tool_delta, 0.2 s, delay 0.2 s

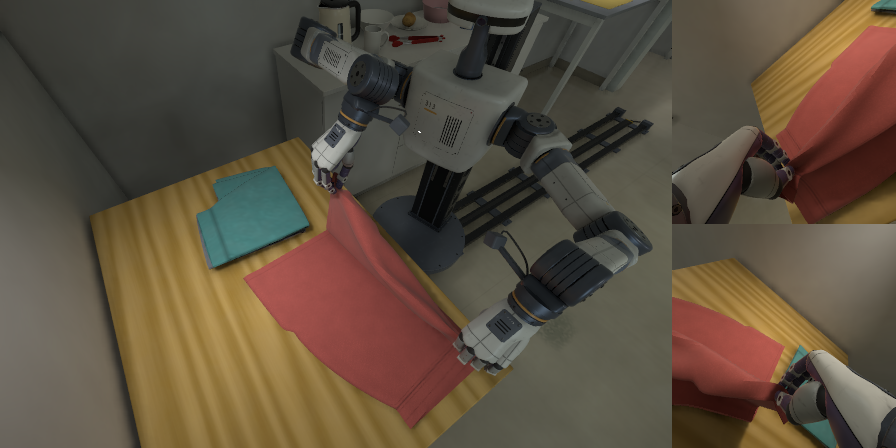R 9 491 490, 9 99 6, -83 11 -55, 0, tips 17 46 121, 19 61 126, 3 55 124, -12 52 122, -27 54 109. L 252 587 180, 9 99 5, 83 -10 55, 0, tips 19 -46 122, 19 -61 126, 4 -54 125, -12 -50 122, -28 -52 109. Base. Camera 706, 1 79 61, 100 -1 0

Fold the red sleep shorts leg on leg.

R501536528501500499500t504531480i501473488m501491495r500501500l500500500 L500483512498500500500t502468479i500528487m501510494r500500500l500500500 B500500500
